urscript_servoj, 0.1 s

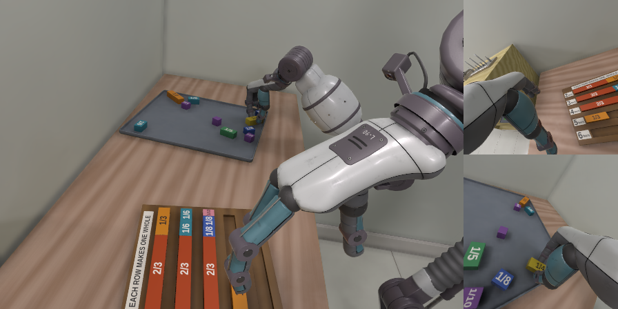R joints 24 13 34 122 -9 -97 30, 489 -601 30, 0 0 -100, 42 -91 -1, 8, tips 21 37 153, 24 78 154, 9 54 87. L joints 83 57 -51 128 48 -96 66, 650 233 262, 0 0 -100, -98 -18 0, 119, tips 22 14 152, 30 -130 154, 6 -130 154. Torso joints 468. Base. Camera 799 489 543, -19 -84 -51, -98 15 13
servoj([0.4222, 0.2219, 0.5867, 2.1233, -0.1594, -1.7005, 0.5293]) # right
rq_move(237) # right
set_thumb([0.021, 0.037, 0.153]) # right
set_index([0.024, 0.078, 0.154]) # right
set_middle([0.009, 0.054, 0.087]) # right
servoj([1.4444, 0.9891, -0.8899, 2.2342, 0.8371, -1.6826, 1.1594]) # left
rq_move(0) # left
set_thumb([0.022, 0.014, 0.152]) # left
set_index([0.030, -0.130, 0.154]) # left
set_middle([0.006, -0.130, 0.154]) # left
set_torso([0.468])
set_base([0.000, 0.000, 0.0000])

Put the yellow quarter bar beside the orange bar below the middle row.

servoj([0.4307, 0.2285, 0.5878, 2.1329, -0.1577, -1.7197, 0.5239]) # right
rq_move(255) # right
set_thumb([0.022, 0.043, 0.151]) # right
set_index([0.024, 0.072, 0.153]) # right
set_middle([0.009, 0.054, 0.083]) # right
